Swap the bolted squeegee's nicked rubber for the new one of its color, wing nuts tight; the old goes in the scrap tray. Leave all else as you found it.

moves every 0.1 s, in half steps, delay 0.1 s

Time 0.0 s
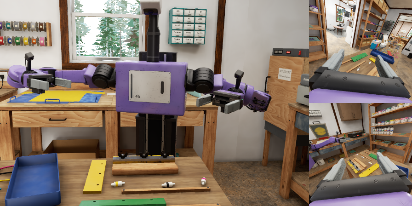C512 R414537496587507451452495413094e363542606 L543547467431507428428495569094e625562575

hold
L500502500501500499500
L499508499503502491500
L496518496507506481500e511468486
L491530495511510469500e513446471
L481540493516516457500e517422456
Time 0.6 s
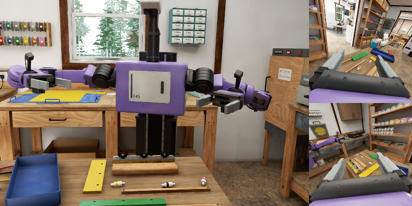C512 R414537496587507451452495413094e363542606 L542548466431511429428497570094e626561574

L469546495520522447500e512408435
L450550500523530441500e505404414
L428550509524538440500e490406394
Re500498500 L407548522525546441500e476414378
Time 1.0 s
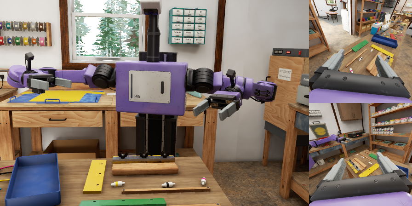C512 R414537496587507451452495413094e363542606 L538555466429536439437509577094e628547565

Re500496500 L389544535526552447500e461430369
L377538548527554457500e448454366
L371532560526554470500e439476373
Re501502499 L380522565525550480500e436494387
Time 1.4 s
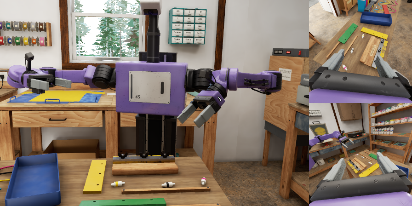C512 R414537496587507451452495413094e363541606 L522563470432565465464513593094e622535545

L397514565521544487500e442510410
Re501508501 L419508556517536491500e451514429
L446504542513524495500e462512453
L471502525507514498500
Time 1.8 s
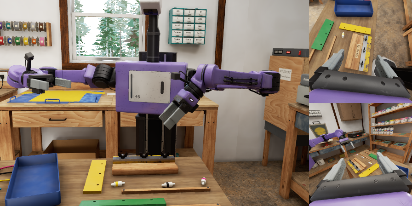C512 R413537496587507451452495413094e363541606 L504566481434575491490503599094e612535529

hold
hold
hold
hold
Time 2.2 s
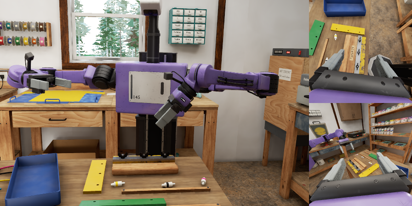C512 R414537496587507451452495413094e363542606 L501566484434575498496500600094e610536526

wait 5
L484510499501498490460
L467522497502498477460
L439538494502498460460
L419552492503496445485
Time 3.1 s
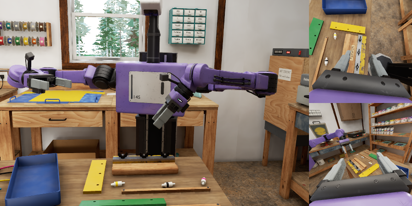C512 R414537496587507451452495413094e363542606 L498568484439580498496500600052e607535523

L405560490504496435500
L399562490504494432500
L404560491503494433500
L414554492503496439500
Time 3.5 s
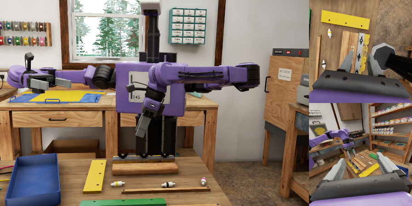C512 R413537496587507451452495413094e363542606 L483578482470596499494499600044e584526509

L431542495503496450500
L450528497502498463500
L470518499501498479500
L487512499
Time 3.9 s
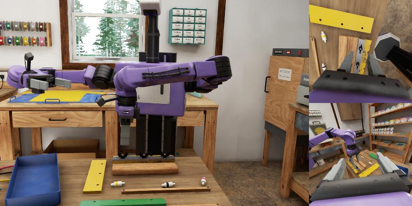C512 R413537496587507451452495413094e363542606 L472584481498600500492499600044e556521504

L496508499
L500506500
L500504500
hold
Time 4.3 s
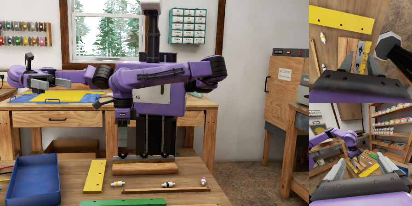C512 R414537496587507451452495413094e363542606 L471586481500600500491500600044e551521504

hold
hold
L500518500500498500500
L500536500
L501548501
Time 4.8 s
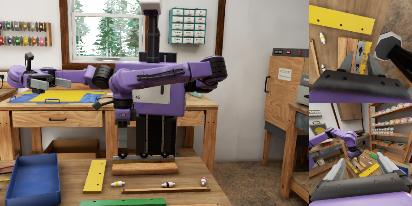C512 R414537496587507451452495413094e363542606 L471587481500600500491500600044e551521504

L501546501500498500500
L500534500
L500520500
hold
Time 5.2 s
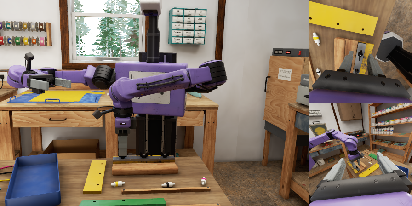C512 R413537496587507451452495413094e363542606 L471594481500600500490500599044e551525503

L500504500500500500460
L500502500500500500460
L501500499500500500471
hold
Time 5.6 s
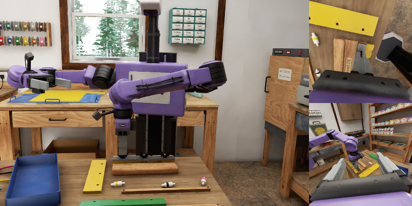C512 R413537496587507451452495413094e363542606 L471595481500600500490500599003e551525503

L501500499
L500506500
L500512500500498500500
L500516500500492500500
L500520500500482500500
L500520500500462500500
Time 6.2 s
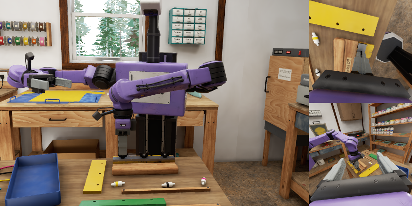C512 R414537496587507451452495413094e363542606 L471595481500600500488500599003e550525503

L501520501500442500500e506522494
L501518501501420501500
L501516501501406501500
L501510501503398500500
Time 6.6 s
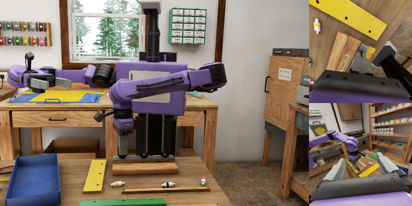C512 R414537496587507451452495413094e363541606 L471595481500600499457501590003e551527503

L501504501503402500500
L501504501503428500500
hold
hold
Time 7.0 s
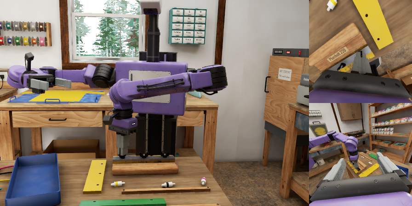C512 R413537496587507451452495413094e363541606 L471595481500600500420500560003e552529502

hold
hold
hold
L500502500501456499500
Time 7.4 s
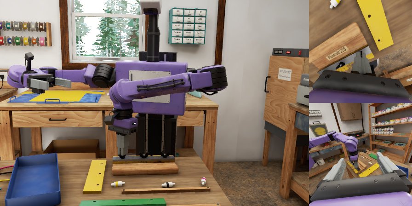C512 R413537496587507451452495413094e363541606 L471595481500600500417500556003e552529502

L500502500501412499500
L500504500501376499500
L500504500501362499500
L500504500503358500500
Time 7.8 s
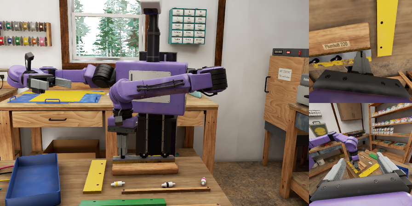C512 R414537496587507451452495413094e363541606 L471595481500600499401500514003e552530502

L500504500501358501500
L500504500501358501500
L500504500501358501500
L500504500501356501500
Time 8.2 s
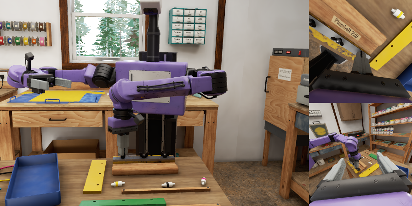C512 R414537496587507451452495413094e363541606 L471595481500600499420500440003e552533502

L500504500501356501500
L500504500501356501500
L500502500501358501500
L500500500501358501500
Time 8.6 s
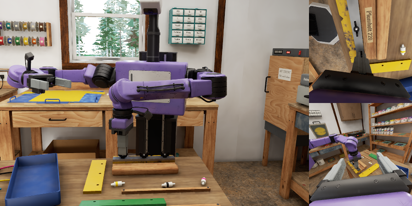C512 R414537496587507451452495413094e363541606 L471595481501600499487500401003e552536502

Re499500499 L500500500501360501500e503536500
L499500499499378501500e497570503
L500500500499396501500e489616512
L499500501499412501500e475640523
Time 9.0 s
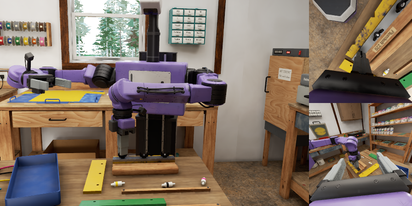C512 R413537496587507451452495413094e363541606 L471595481501600500557499418003e552541502

L500500500500426503500e472626529
L500500500501452501500
hold
hold
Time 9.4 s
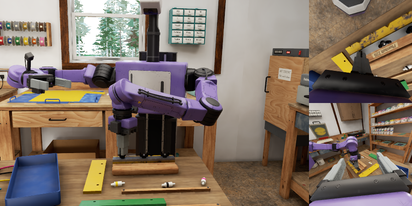C512 R413537496587507451452495413094e363541606 L471595481501600500583499445003e549560505

hold
hold
L500500500500550500540
L500500500500600500500
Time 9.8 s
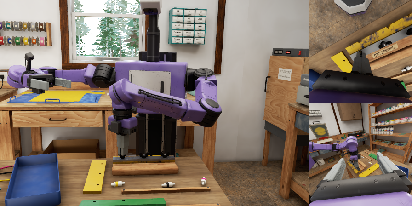C512 R414537496587507451452495413094e363541606 L471595481500600500584500446003e548562506

L500500500500638500500
L500500500501652501500
L500500500501658501500
L500500500500660500500
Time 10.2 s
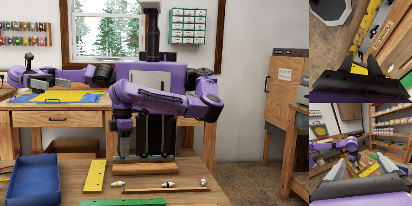C512 R413537496587507451452495413094e363541606 L471595481500600500526500403043e550557504

L500500500500660500500
L500498500500660500500
L500498500500660500500
L500500500500660500500e507466496
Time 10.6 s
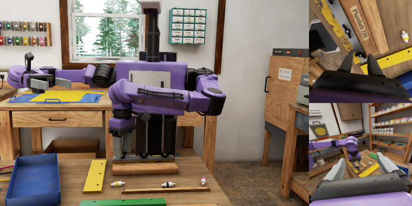C512 R413537496587507451452495413094e363541606 L471595481500600500440500420043e551551503

L501500501500660500500
L501500501500658500500
L500498500500658500500
L501498499500660500500
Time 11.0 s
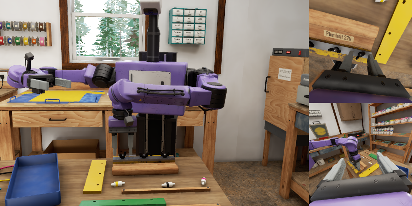C512 R413537496587507451452495413094e363541606 L471595481500600500400500497043e552545502

L501498499500660500500e499474499
L501500499500660500500
L500500500501660501500
L500500500500660500500
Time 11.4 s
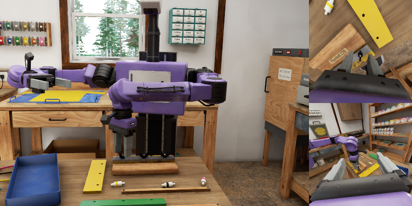C512 R413537496587507451452495413094e363541606 L471595481500600500435500576043e552540502

L500500500500660500500
L500500500500660500500
L500500500500660500500
L500498500500660500500
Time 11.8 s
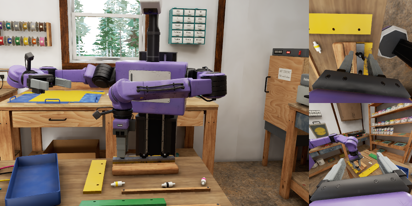C512 R413537496587507451452495413094e363541606 L471595481500600500519500598043e552535502

L500500500500660500500e496482502
L500500500500660500500
L500500500500660500500
L500498500500660500500
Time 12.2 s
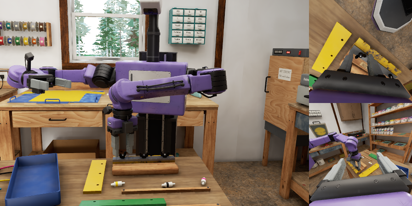C512 R413537496587507451452495413094e363541606 L471595481500600500589500546043e552531502

L501498501500660500500
L501498501500652500500
L501500501500610500500
L500500500500562500500
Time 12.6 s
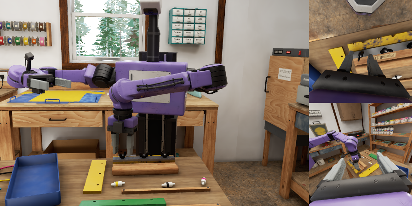C512 R413537496587507451452495413094e363541606 L471595481500600500592500462043e551528503

hold
hold
hold
hold
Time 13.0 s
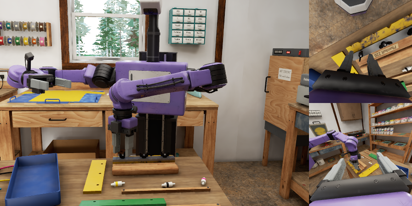C512 R413537496587507451452495413094e363541606 L471595481500600500584500446043e551527503

L500500500500492500460
L500500500500478500460
L500502500500436500477
L500502500500394500500e503518497
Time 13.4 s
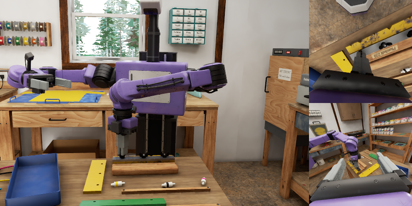C512 R414537496587507451452495413094e363541606 L471595481500600500588500452003e551527503

L500504500500362500500
L500504500500348500500
L500504500500344500500
L500504500500342500500
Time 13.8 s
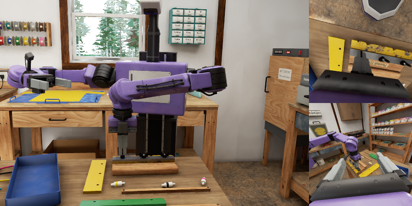C512 R414537496587507451452495413094e363541606 L471595481500600500597500524003e551529502

L500504500500342500500e506530497
L500504500500340500500
L500504500500340500500
L500504500500340500500
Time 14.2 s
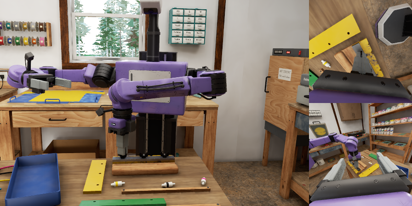C512 R414537496587507451452495413094e363541606 L471595481500600500543500590003e552533502

L501504501500342500500
L501504501500342500500
L501504501500340500500
L501504501500340500500
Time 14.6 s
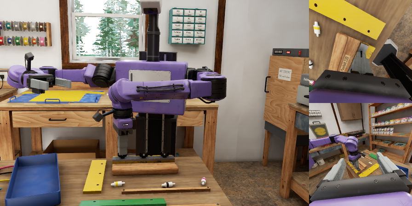C512 R413537496587507451452495413094e363541606 L471595481500600500458500591003e552537502

L501504501500340500500
L501504501500342500500e501538501
L501506501500342500500
L500506500500340500500
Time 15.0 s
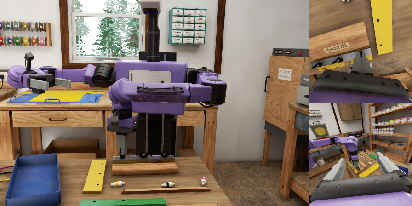C512 R413537496587507451452495413094e363541606 L471595481501600500403500524003e552541502

L500506500500340500500
L500506500500340500500
L500506500500342500500
L500504500500342500500e496544507
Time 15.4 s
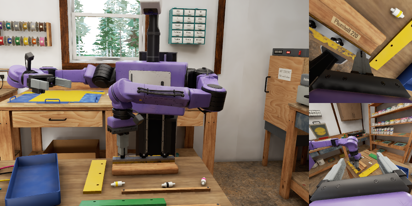C512 R414537496587507451452495413094e363541606 L471594481500600500420500440003e552547502

L500504500500342500500
L500502500500340500500
L500502500500340500500
L500500500500340500500
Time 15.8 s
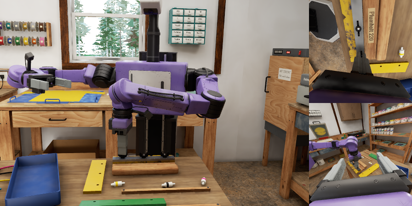C512 R414537496587507451452495413094e363541606 L471594481500600500496500400003e551553503

L500500500500340500500
L500500500500350500500
L501500501500390500500e489534512
hold
